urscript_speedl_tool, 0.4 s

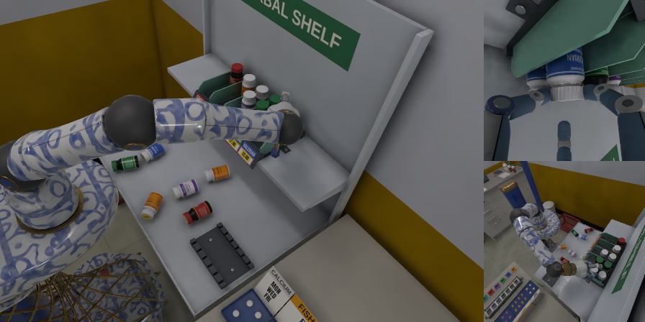R 145 657 751, 8 56 82, -79 -47 40, 48, tips 0 -26 146, 28 16 148, -33 18 147. Base. Camera 1728, 4 76 65, 100 -5 0

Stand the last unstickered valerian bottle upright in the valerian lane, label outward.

speedl(in_tool([0.008, -0.007, 0.008, 0.00, 0.00, 0.00]), a=5)
rq_move(196)
set_thumb([0.000, 0.000, 0.000])
set_index([0.000, 0.000, 0.000])
set_middle([0.000, 0.000, 0.000])
set_base([0.000, 0.000, 0.000])
